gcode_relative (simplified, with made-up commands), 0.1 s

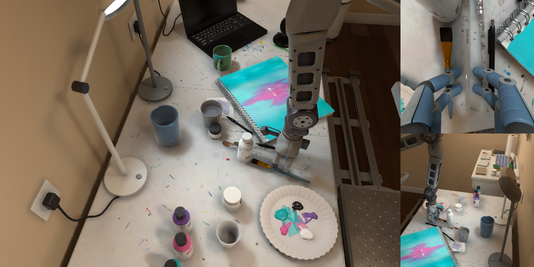R 566 10 14, 1 0 -100, -24 -97 0, 19, tips 18 -17 146, 18 18 146, -18 17 146, -18 -17 146. Base. Camera 724 528 833, 12 -58 -81, -99 -16 -3

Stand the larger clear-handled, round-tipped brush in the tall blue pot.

G91 G1 X0.0 Y0.0 Z0.0 A0.0 B0.0 C0.0 S19.0
